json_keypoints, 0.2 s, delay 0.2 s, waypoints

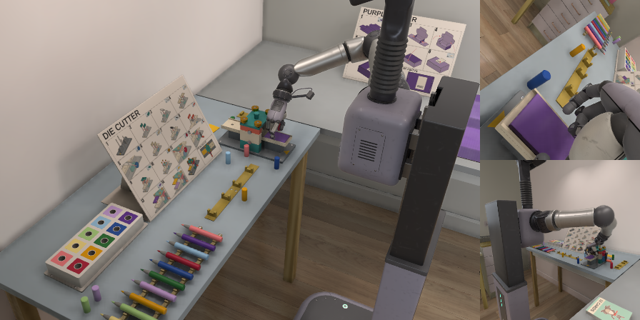R 404 -212 70, 0 1 -100, 0 100 1, 33, tips 13 8 93, 13 71 93, 5 36 62, -8 33 55. Base. Camera -151 1112 1007, 38 -72 -59, -88 -47 0
{"arm": {"points": [404.4, -212.9, 189.5, 404.4, -238.2, 69.2, 404.2, -184.9, 69.8], "thumb": [12.6, 7.7, 92.8], "index": [12.6, 70.9, 93.4], "middle": [5.3, 36.4, 62.2], "ring": [-8.1, 33.5, 55.0]}, "base": [0.0, 0.0, 0.000]}

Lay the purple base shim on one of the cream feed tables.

{"arm": {"points": [403.1, -210.8, 189.8, 402.6, -228.0, 69.8, 402.5, -193.6, 69.9], "thumb": [14.0, 21.4, 90.6], "index": [13.7, 59.3, 91.7], "middle": [5.3, 36.3, 62.2], "ring": [-8.2, 34.2, 54.4]}, "base": [0.4, 0.0, 0.000]}
